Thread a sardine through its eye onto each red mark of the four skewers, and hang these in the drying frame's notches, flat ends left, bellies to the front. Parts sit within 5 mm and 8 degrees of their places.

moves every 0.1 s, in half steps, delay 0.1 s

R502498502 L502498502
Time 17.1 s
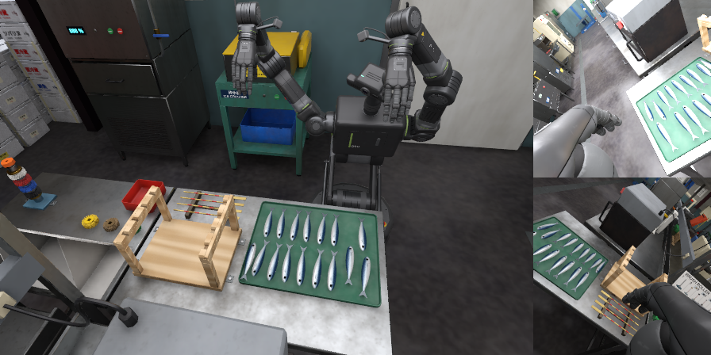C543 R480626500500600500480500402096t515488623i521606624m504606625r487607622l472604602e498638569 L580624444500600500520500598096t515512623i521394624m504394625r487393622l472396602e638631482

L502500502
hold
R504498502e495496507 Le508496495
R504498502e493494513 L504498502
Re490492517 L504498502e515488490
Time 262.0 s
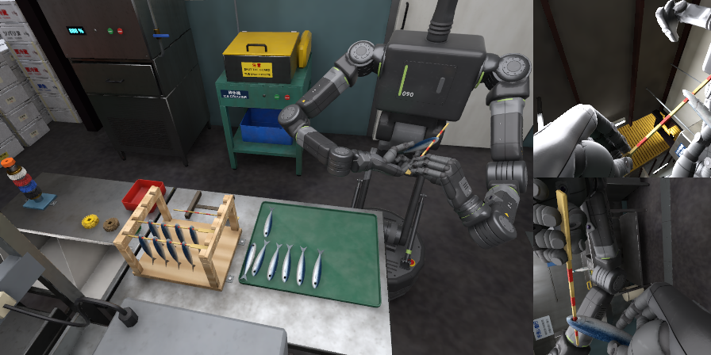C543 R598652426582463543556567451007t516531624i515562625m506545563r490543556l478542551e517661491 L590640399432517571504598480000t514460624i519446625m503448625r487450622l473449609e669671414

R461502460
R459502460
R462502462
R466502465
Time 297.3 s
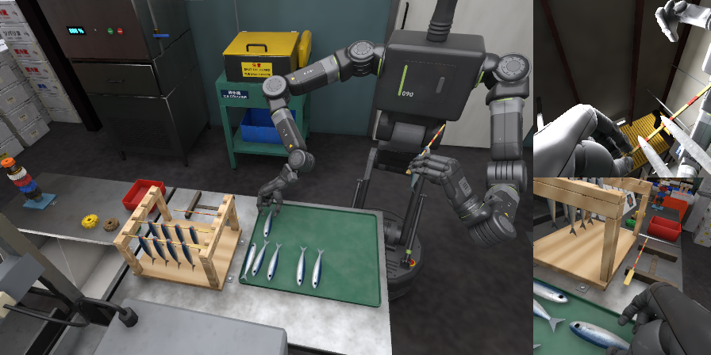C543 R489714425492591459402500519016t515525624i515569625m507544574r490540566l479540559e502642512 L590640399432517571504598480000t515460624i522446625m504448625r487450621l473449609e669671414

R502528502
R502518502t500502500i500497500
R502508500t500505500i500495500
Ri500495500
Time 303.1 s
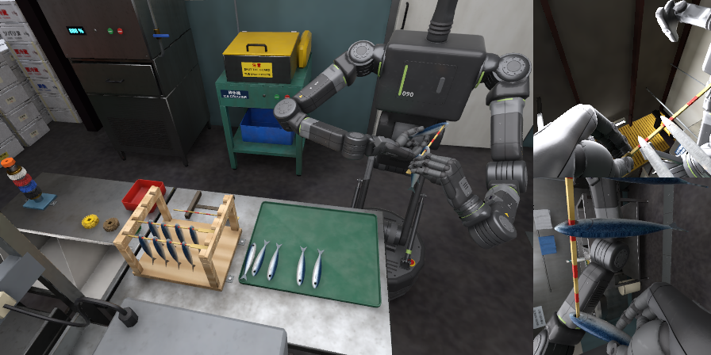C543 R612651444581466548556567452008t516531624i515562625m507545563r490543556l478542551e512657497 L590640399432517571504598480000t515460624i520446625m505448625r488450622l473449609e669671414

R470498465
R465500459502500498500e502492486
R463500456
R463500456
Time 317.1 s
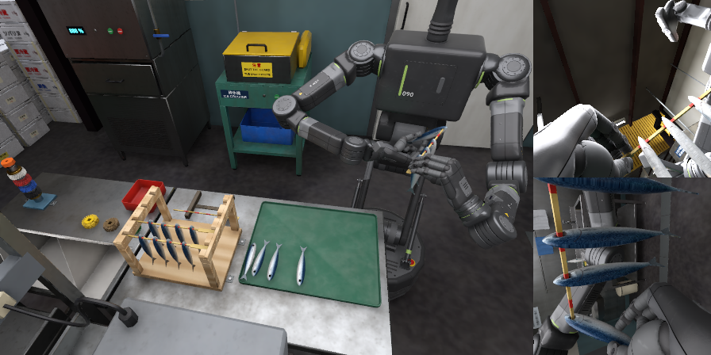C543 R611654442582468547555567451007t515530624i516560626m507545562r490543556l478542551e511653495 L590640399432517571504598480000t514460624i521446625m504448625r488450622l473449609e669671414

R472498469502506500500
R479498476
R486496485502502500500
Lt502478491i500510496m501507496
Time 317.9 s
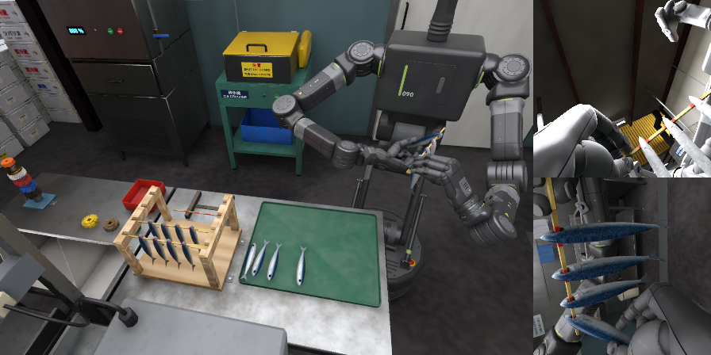C543 R606654436583467545554568450007t516531624i515561626m507545562r490543556l478542551e511652495 L590640399432517571504598480000t515460624i522446625m504448625r488450622l473449609e669671414

R504498504
hold
Rt501507498i501492497
Rt500502499i500497499
R502500502t500499500i500501500
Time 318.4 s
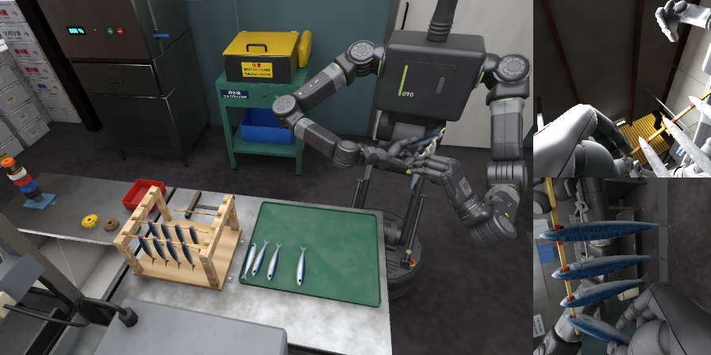C543 R606654437583467545554568450007t516530624i515560625m507545562r490543556l478542551e511652495 L590640399432517571504598480000t515460624i522446625m504448625r488450622l473449609e669671414

R502506502t500499500i500502500
R502516502t500499500i500502500 Li499509496
R502532502t500498500i500502500
R502548502t500495500i499506500m500500502r500499501l500499501
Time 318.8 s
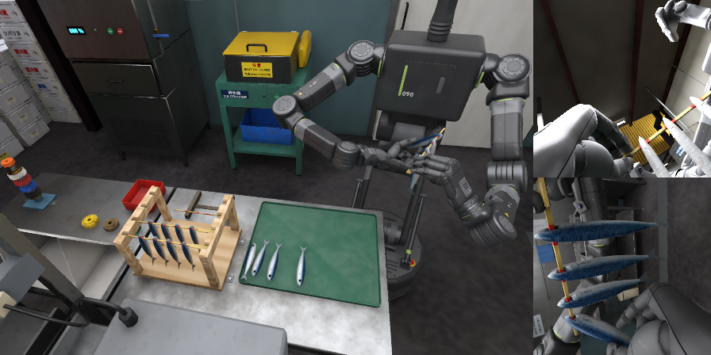C543 R606656437583467545554568450010t516529624i515563626m507545562r490543556l478542551e511654495 L590640399432517571504598480000t515460624i522447625m504448625r488449622l473449609e669671414

R500564502r500499502e511524505
R494570501500502500500t500498500i500504500m500499507r500498506l501498505e511524507
R478556498502506504500m500499504r500499504l501499504
R457534495507512505500m500499507
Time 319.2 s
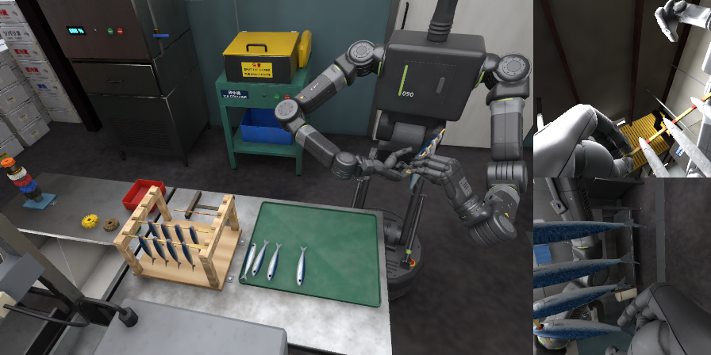C543 R605669436583467544554568450017t515525624i515569626m507544567r490541560l478540554e513659497 L590640399432517571504598480000t515460624i522447625m504448625r488449622l473449609e669671414

R426504490509520509500m499500505r500498503l501498503
R402480486513526513500m499500505r500498503l501499503
R384462484516530516500r500499503 L502494504502500500500
R380454487516532516500m500500502r500500502l500500501e457430563 L502488504504500502500
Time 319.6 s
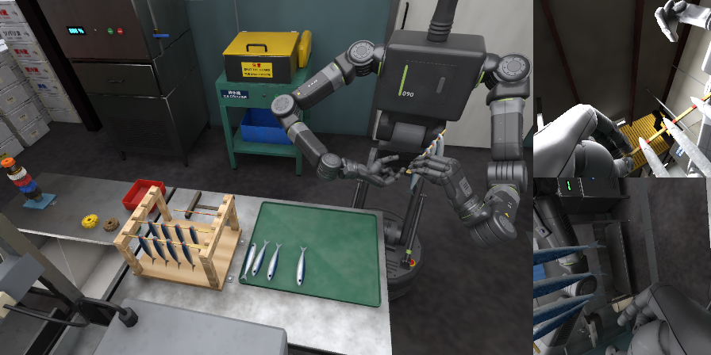C543 R589670433591470529541575449016t515525624i515569626m506544573r490539563l479538558e506651507 L590640399432517571504598480000t515460624i522447625m504448625r488449622l473449609e669671414

R376450487516534516500l500500501e463430564 L504476504507500505500e504496496
R378448489516534514500r500501502l500500501e473436563 L504466504507502507500e507492493
R376446489516536514500e479440563 L505454506511502511500t503477490i499508497r501505497e504494496
R379448493516536514500 L505448506513502513500e494502503
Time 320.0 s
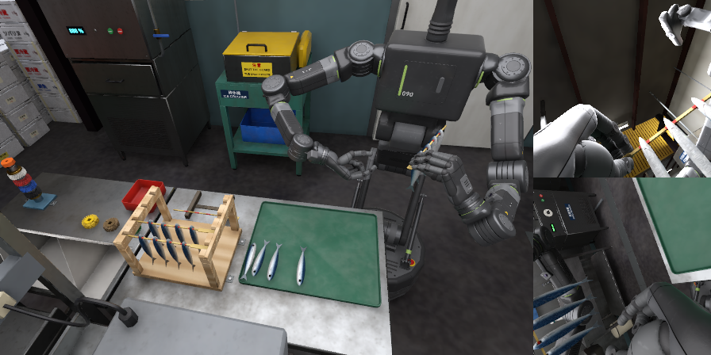C543 R565660430598478503520584451016t515525624i515569626m506543574r490540565l479538559e500638520 L590635399432512572500599484000t515460624i522447625m504448625r488449622l473449609e670670413

R377446495516538514500 L505438508516502514500
R381446497516538514500 L505436508516502514500r500504498e494502503
R395450499513534513500 L507436509518500514500e502498498
R411458500509530511500 L507436507518500514500e500498500
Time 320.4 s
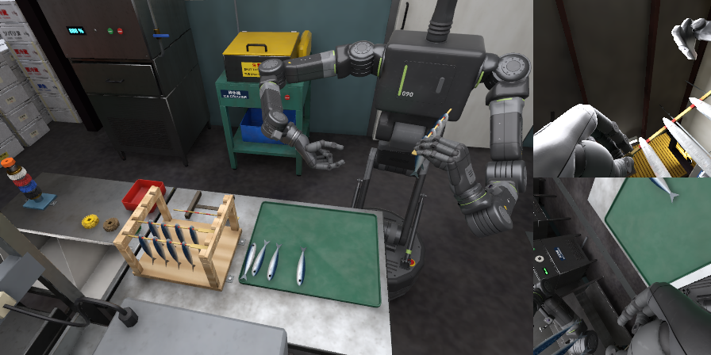C543 R540651428596489476500591458016t515525624i515569626m506543574r490540566l479539559e499629531 L590623401432498573491599494000t515460624i522446625m504448625r487450621l473449609e669671414

R438468501507522507500 L507438507516502514500e496496498
R462480500505514506500 L505442508516502514500e496496496
R482490502 L505450506513502513500
L505460506511500509500
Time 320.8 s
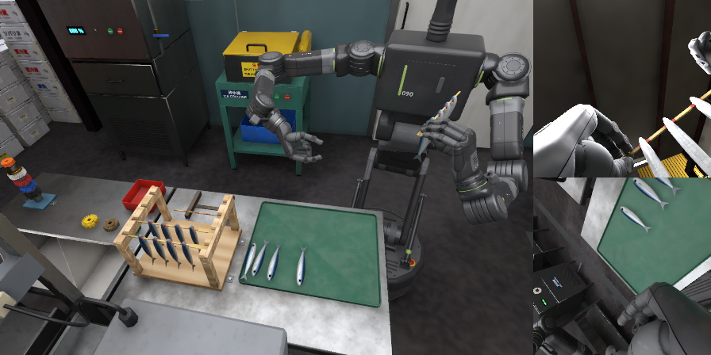C543 R528646428593495463490592463016t515525624i515569626m506543574r490540566l479539559e499626534 L591611402434484573482598505000t515460624i522446625m504448625r487449621l473449609e668670413

R502496502500502500500 L505470506509500507500
L504482504
L504490502
hold
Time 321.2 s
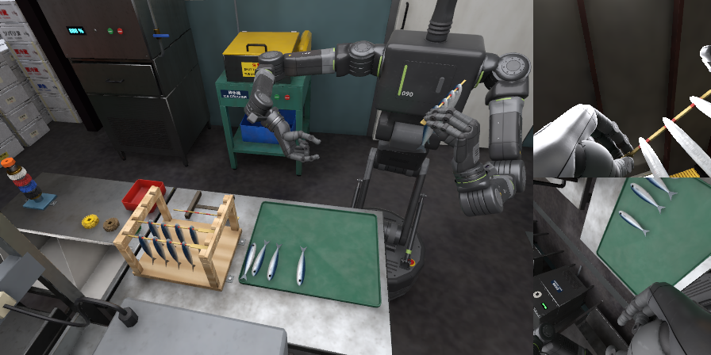C543 R527646428592495462489592463016t515525624i515569626m506543574r490540566l479539559e499626535 L591606402434478572478597510000t515460624i522446625m504448625r487449621l473449609e667670414

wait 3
R504498502
R506498499 L506498501
hold
hold
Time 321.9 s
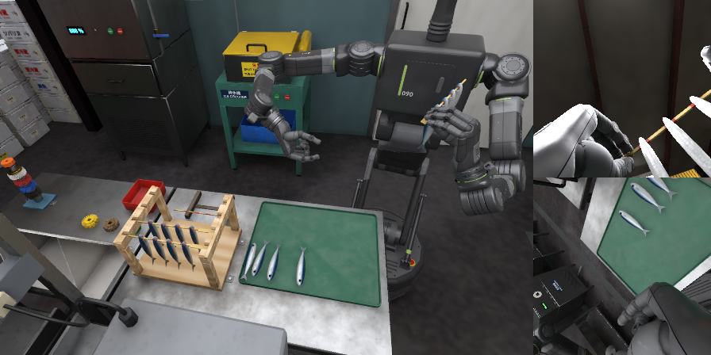C543 R527646428592495462489592463016t515525624i515569626m506543574r490540566l479539559e499626534 L591606402434478572478597510000t515460624i522446625m504448625r487449621l473449609e667670414

hold
hold
B500499500
B501495499
B502489499
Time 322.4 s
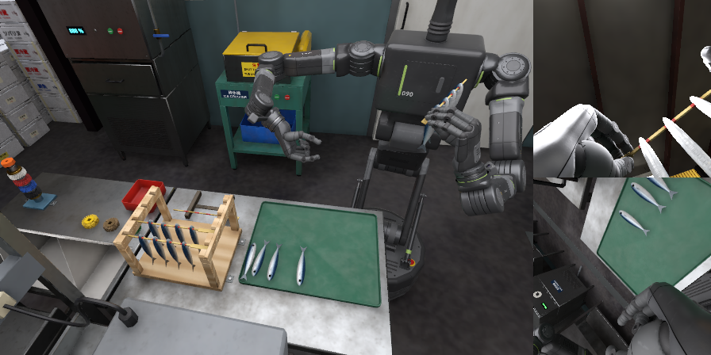C543 R527646428592495462489592463016t515525624i515569626m506543574r490540566l479539559e498626535 L591606402434478572478597510000t515460624i522446625m504448625r487449621l473449609e666670414

B503482498
B504476498
B505471497
B506466497
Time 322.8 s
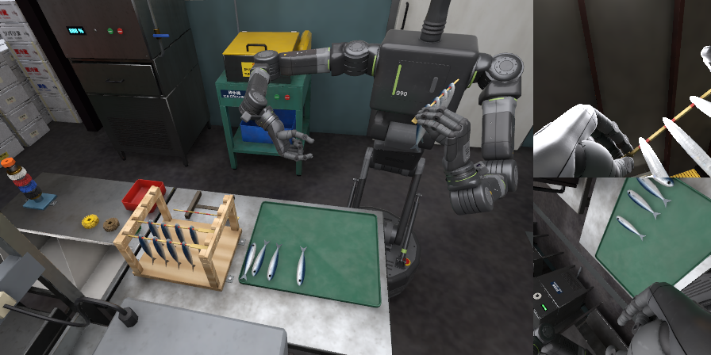C543 R519646431592495461489592463016t515525624i515569626m506543574r490540566l479539559e489626538 L583606404435478572478597510000t515460624i522446625m504448625r487449621l473449609e656670416

B507461496
B508456496
B509452495
B509449495
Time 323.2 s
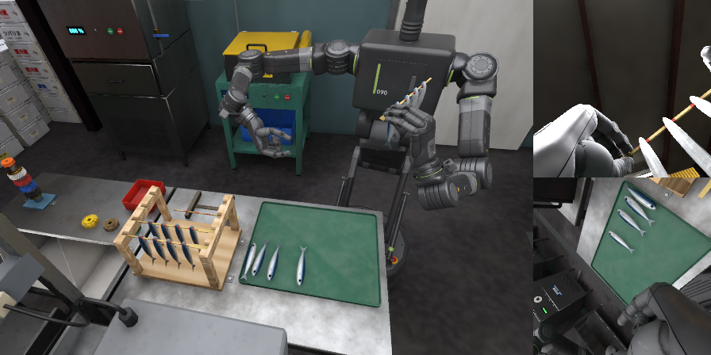C543 R501646436592495460489592463016t515525624i515569626m506543574r490540566l479539559e471626544 L564606410436478573478597510000t515460624i522446625m504448625r487449621l473449609e637670421

B509445494
B510443494
B511441494
R502498502 B511440494
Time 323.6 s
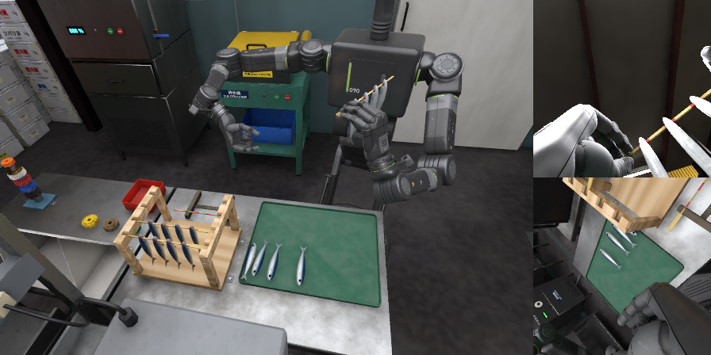C543 R476646445591495458488592463016t515525624i515569626m506543574r490540566l479539559e448626554 L539606417437478574478597510000t515460624i522446625m504448625r487449621l473449609e611670427

B510438494
B510438494
B511439494
Lt502478491i499509496m500508496 B511440494
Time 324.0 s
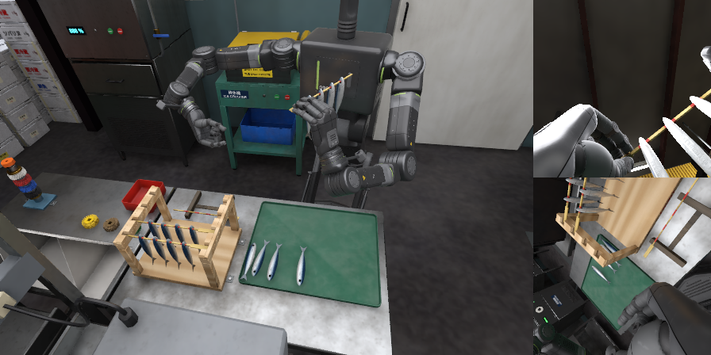C543 R448646456590495457487592464016t515525624i515569626m506543574r490540566l479539559e423626565 L511606426438478576478597511000t515460624i522446625m504448625r487449621l473449609e584670435

B510441494
B510443494
B510446494
Li499509497m501506497r501505498 B509448495
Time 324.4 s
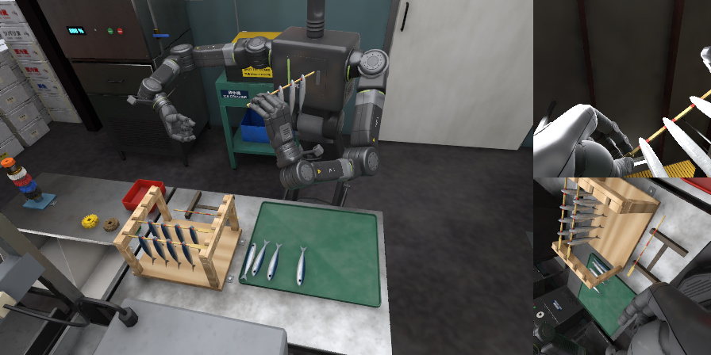C543 R423646465589495455487592464016t515525624i515569626m506543574r490540566l479539559e399626575 L484606435440478577479597511000t515460624i521447625m503448625r487449621l473449609e558670442

B508452496
L504498502 B508456496
B507461496
B506466496
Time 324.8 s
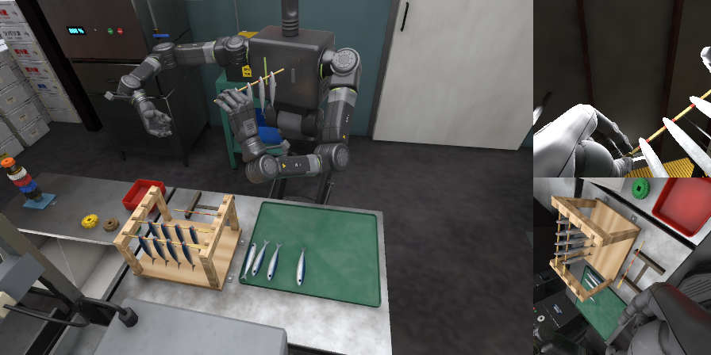C543 R402646474589495454486592464016t515525624i515569626m506543574r490540566l479539559e381626583 L463606443441478578479597511000t515460624i521446625m503448625r487450621l473449609e538670448

B505471497
B504476498
B503482498
B502488498
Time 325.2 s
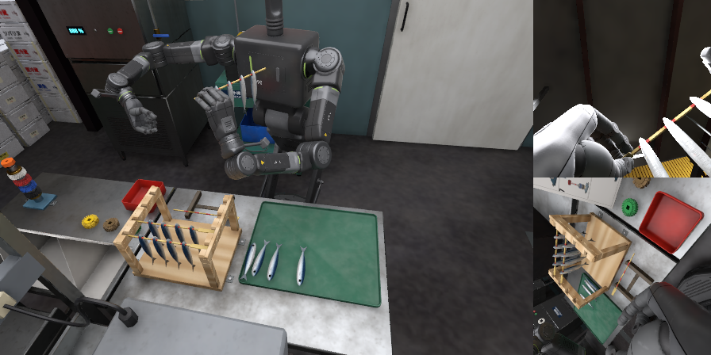C543 R390646479588495453486592464016t515525624i515569626m506543574r490540566l479539559e371626588 L451606447441478578479597512000t515460624i521446625m503448625r487450621l473449609e528670452

B501494499
hold
hold
hold
